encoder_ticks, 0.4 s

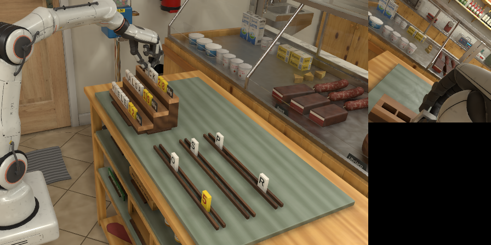R joints -36 10 85 -52 57 38, 655 326 188, 19 1 -98, 98 -2 19, 7, tips 21 51 176, 34 79 178, 8 80 177, -14 60 80, -31 60 73. Torso joints 345. Base. Camera 86 -1033 784, 42 75 -51, 89 -45 6
1633,2163,3015,1460,2702,2478,7,21,51,176,34,79,178,8,80,177,-14,60,80,-31,60,73,345,0,0,2048

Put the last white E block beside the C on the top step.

1634,2162,3033,1456,2687,2502,0,23,67,171,32,71,175,8,74,175,-14,61,79,-31,60,73,345,0,0,2048
